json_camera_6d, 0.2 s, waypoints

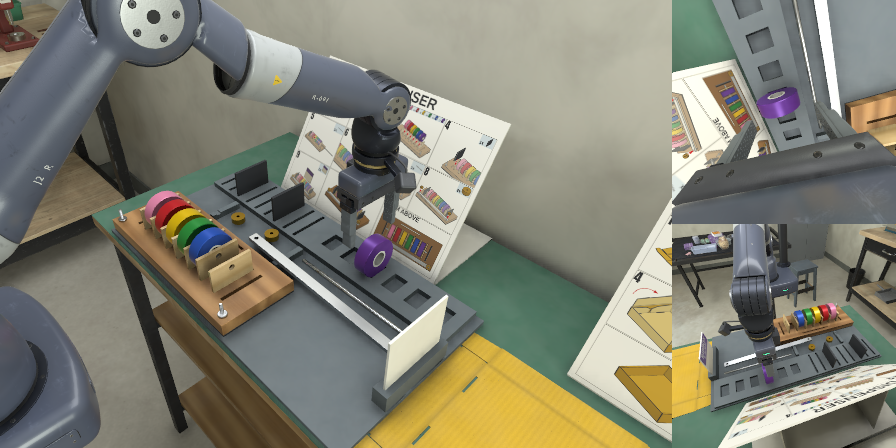R 56 5 843, -2 79 61, -72 41 -55, 86. Base. Camera 637, 1 -79 -61
{"arm": {"position": [0.056, 0.005, 0.843], "rotation": [0.689, 0.454, -0.565, -0.724, 0.413, -0.552], "gripper": 0.086}, "base": [0.000, 0.000, 0.000]}

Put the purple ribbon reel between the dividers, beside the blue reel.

{"arm": {"position": [0.066, 0.016, 0.852], "rotation": [0.689, 0.451, -0.567, -0.725, 0.417, -0.548], "gripper": 0.086}, "base": [0.000, 0.000, 0.000]}
